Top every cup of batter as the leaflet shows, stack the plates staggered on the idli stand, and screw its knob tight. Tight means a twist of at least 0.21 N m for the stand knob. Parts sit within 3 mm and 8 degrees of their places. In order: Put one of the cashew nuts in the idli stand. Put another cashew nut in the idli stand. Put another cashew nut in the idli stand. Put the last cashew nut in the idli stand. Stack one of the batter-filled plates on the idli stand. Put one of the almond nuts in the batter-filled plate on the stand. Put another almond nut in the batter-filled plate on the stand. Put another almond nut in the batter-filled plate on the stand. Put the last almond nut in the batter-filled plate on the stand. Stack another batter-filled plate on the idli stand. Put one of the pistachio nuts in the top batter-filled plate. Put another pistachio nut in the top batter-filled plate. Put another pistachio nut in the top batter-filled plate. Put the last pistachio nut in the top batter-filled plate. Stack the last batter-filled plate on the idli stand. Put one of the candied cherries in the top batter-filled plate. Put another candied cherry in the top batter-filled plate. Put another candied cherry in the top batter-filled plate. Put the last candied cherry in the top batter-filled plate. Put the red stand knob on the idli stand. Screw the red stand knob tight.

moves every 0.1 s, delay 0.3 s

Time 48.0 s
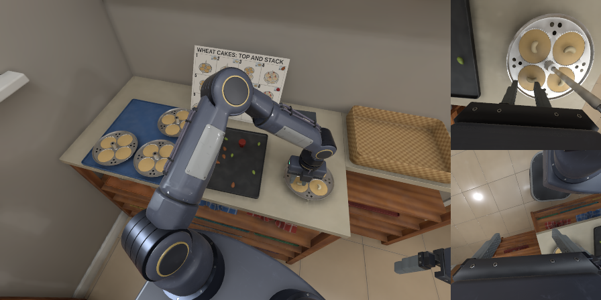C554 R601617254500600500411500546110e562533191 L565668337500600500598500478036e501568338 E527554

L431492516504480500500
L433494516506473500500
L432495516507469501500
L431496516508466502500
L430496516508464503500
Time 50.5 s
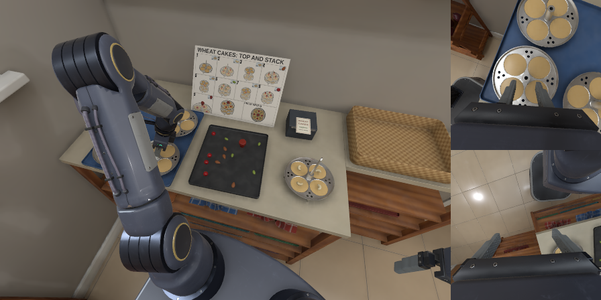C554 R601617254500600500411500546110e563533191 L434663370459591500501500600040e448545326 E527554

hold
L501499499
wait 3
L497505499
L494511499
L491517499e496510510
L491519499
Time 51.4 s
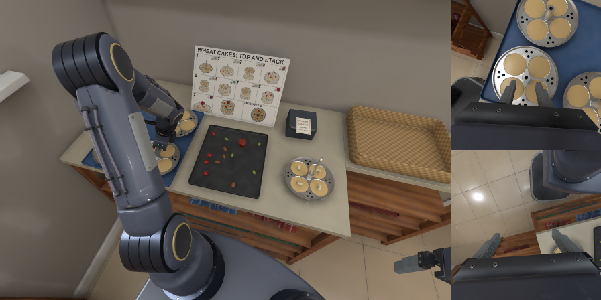C554 R601617254500600500411500546110e563533191 L434663370459591500501500600040e448545326 E527554

L493517499
L497512499
L499506499
hold
hold
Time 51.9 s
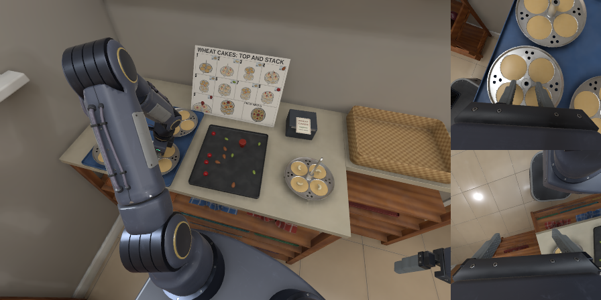C554 R601617254500600500411500546110e563533191 L430671370459591500501500600040e447550330 E527554

L500499499501500500470
hold
hold
hold
hold
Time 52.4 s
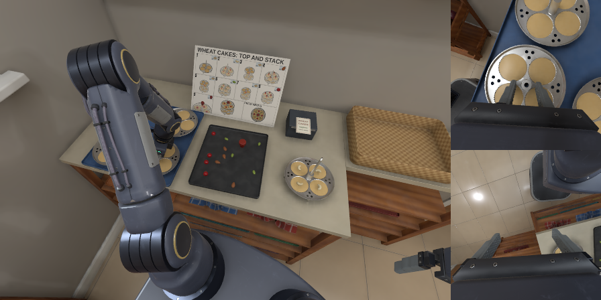C554 R601617254500600500411500546110e563533191 L430673370459591501501500600040e448551332 E527554

hold
L500499499
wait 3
L503493499
L509486498500501500500
L523477496500503500500
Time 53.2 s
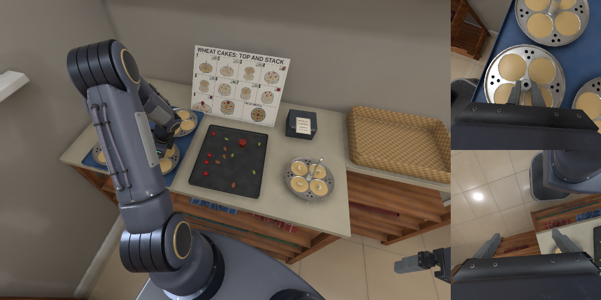C554 R601617254500600500411500546110e563533191 L430673370459591501501500600019e448551331 E527554

L538472493500505500500
L553469491500508500500
L560470489500511500500
L565471488500512500500
L565474488500512500500
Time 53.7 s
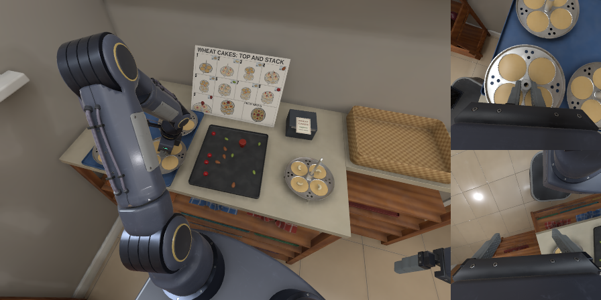C554 R601617254500600500411500546110e563533191 L441663368459591503506500600019e450546326 E527554

L565476489500512500500
L567477488500513500500
L567477488500513500500
L567479488500513500500
L566479489500513500500
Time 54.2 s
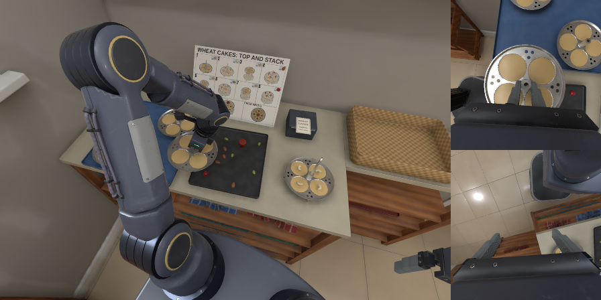C554 R601617254500600500411500546110e563533191 L474650362461591512527500596019e458539319 E527554

L566481489500513500500
L567481489500514499500
L566482488500513499500
L565483488500513500500
L568483488500513500500
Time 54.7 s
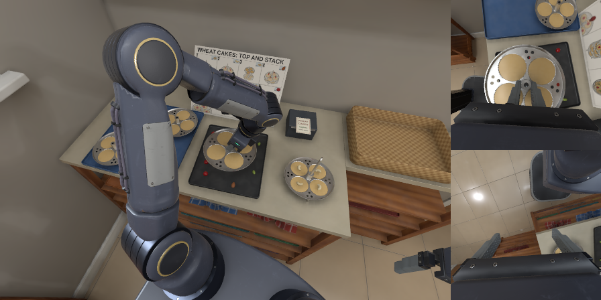C554 R601617254500600500411500546110e563533191 L509640356464591520549500587019e471539319 E527554

L567485489500513500500
L569485488500513499500
L567487488500513499500
L565489488501512499500e543521497
L559493490501510500500
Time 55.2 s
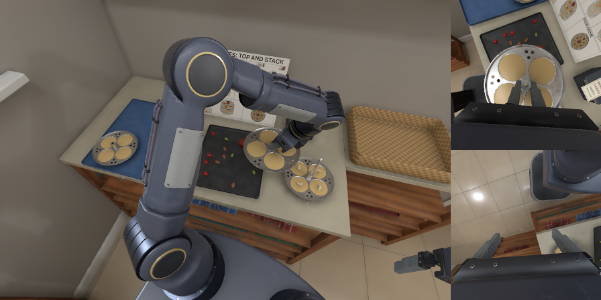C554 R601617254500600500411500546110e562533191 L543632351470591527568501573019e489543320 E527554

L551496491500508500500
L539499493500506499500
L529502495
L517505497
L509505498
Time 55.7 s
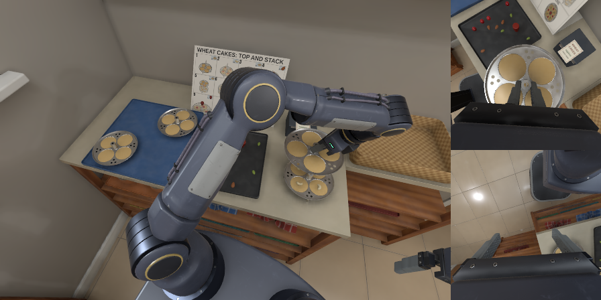C554 R601617254500600500411500546110e562533191 L574628345475591532580501560019e511554317 E527554

L503504499
L501502500
L499501500
hold
hold
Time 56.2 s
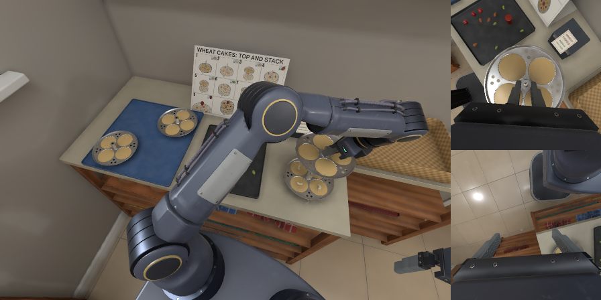C554 R601617254500600500411500546110e562533191 L581631344476591533581500559019e519559315 E527554

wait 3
L497499499
hold
hold
L499498500
hold
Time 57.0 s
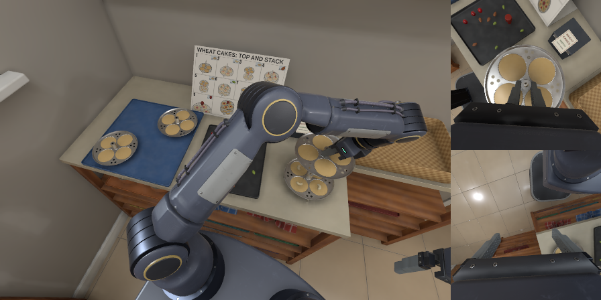C554 R601617254500600500411500546110e562533191 L581631344476591533581500559019e519560315 E527554

hold
L499500499500501500500
L500502500
L500504500
L499504500
L499504499
L498504499
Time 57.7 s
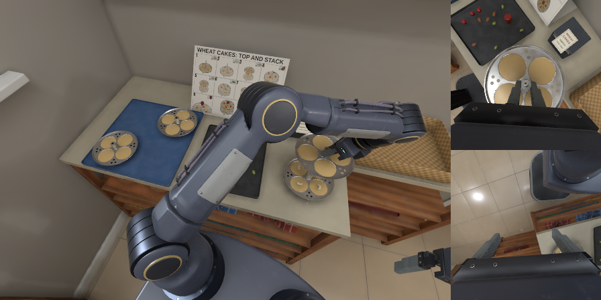C554 R601617254500600500411500546110e562533191 L581632344477591533581500558019e519560316 E527554

L498505500
L498505500
L499504500
L499503499
L499501500
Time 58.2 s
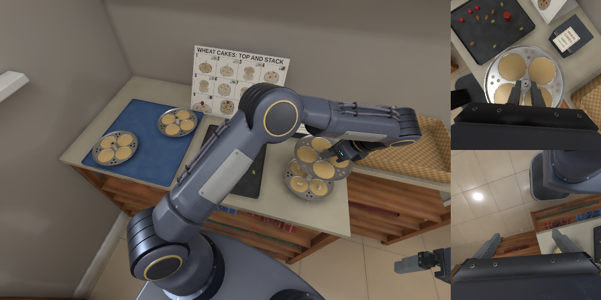C554 R601617254500600500411500546110e562533191 L581635344477591533581500558019e519561316 E527554

hold
hold
hold
L499503499
L499509499
L498517499
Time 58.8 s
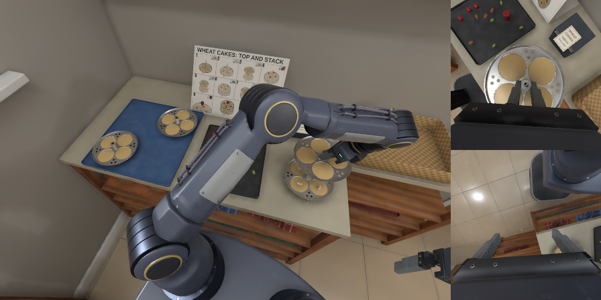C554 R601617254500600500411500546110e562533191 L581636344477591533581500558019e520561316 E527554

L498523499
L499529499
L499530499
L499529499
L499527499
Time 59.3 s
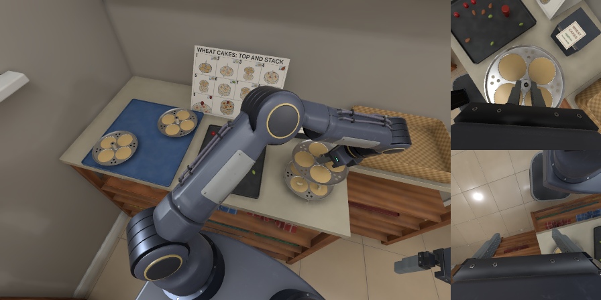C554 R601617254500600500411500546110e562533191 L581643344476591533581500558019e521563317 E527554

L499524499
L498519500
L498513500
L499509500500500500518
L499504499
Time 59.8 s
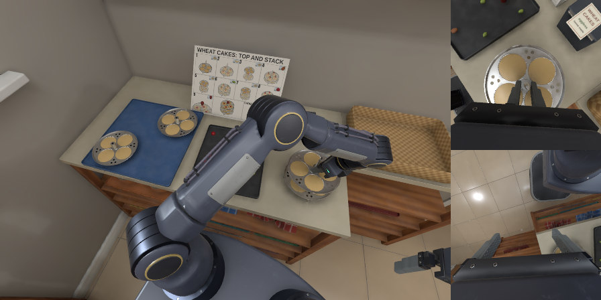C554 R601617254500600500411500546110e562533191 L581658344476591533581500558019e525570318 E527554

L499501499
hold
hold
hold
L500493497
